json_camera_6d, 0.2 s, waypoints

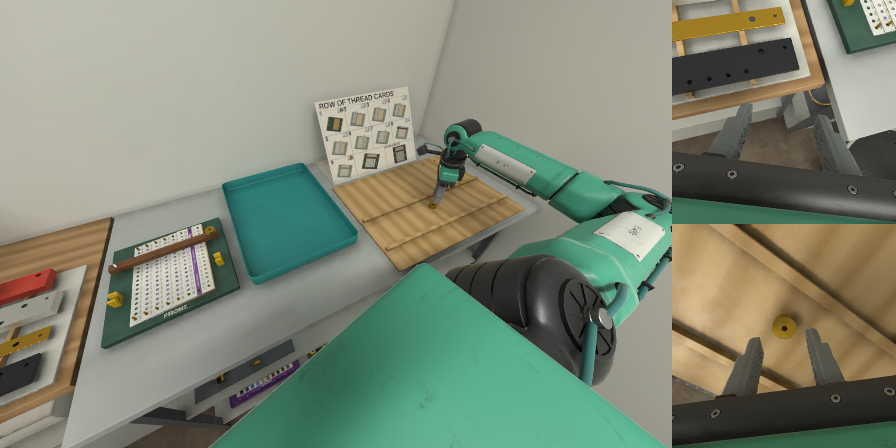R 341 -96 755, 0 69 72, 31 -68 66, 42. L -598 308 275, -5 10 99, 100 -6 6, 60. Base. Head -39 46. Camera 1344, 0 -69 -72
{"right": {"position": [0.341, -0.096, 0.755], "rotation": [-0.950, -0.226, 0.215, 0.312, -0.683, 0.660], "gripper": 0.042}, "left": {"position": [-0.598, 0.308, 0.275], "rotation": [-0.063, -0.993, 0.097, 0.997, -0.058, 0.055], "gripper": 0.060}, "base": [0.000, 0.000, 0.000], "head": [-0.686, 0.809]}

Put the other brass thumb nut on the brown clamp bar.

{"right": {"position": [0.341, -0.083, 0.769], "rotation": [-0.950, -0.226, 0.215, 0.312, -0.684, 0.660], "gripper": 0.042}, "left": {"position": [-0.599, 0.308, 0.275], "rotation": [-0.064, -0.993, 0.096, 0.997, -0.059, 0.054], "gripper": 0.060}, "base": [0.000, 0.000, 0.000], "head": [-0.686, 0.809]}
